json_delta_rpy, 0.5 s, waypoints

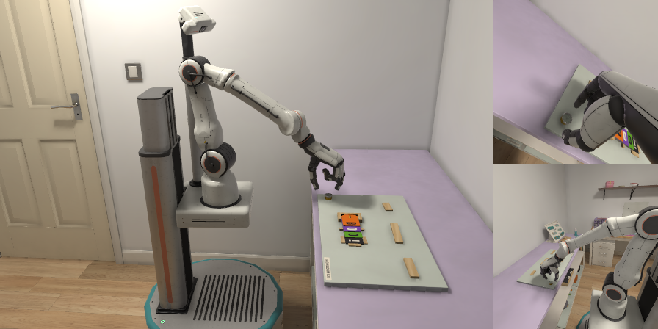R 487 -62 72, 1 0 -100, 100 -3 1, 35, tips 21 27 176, 22 106 178, 9 62 106, -14 57 94, -30 55 85. Base. Camera 324 -1571 770, -9 92 -37, 100 8 -3

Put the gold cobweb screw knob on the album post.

{"arm": {"position": {"x": 4.4, "y": -0.6, "z": -9.6}, "grip": 0.21, "thumb": {"thumb_x": 0.0, "thumb_y": 4.9, "thumb_z": 0.0}, "index": {"index_x": 0.0, "index_y": -4.0, "index_z": 0.0}, "middle": {"middle_x": -0.1, "middle_y": 0.0, "middle_z": 0.1}, "ring": {"ring_x": -0.1, "ring_y": 0.0, "ring_z": 0.2}, "little": {"little_x": 0.6, "little_y": 0.0, "little_z": -0.2}}}
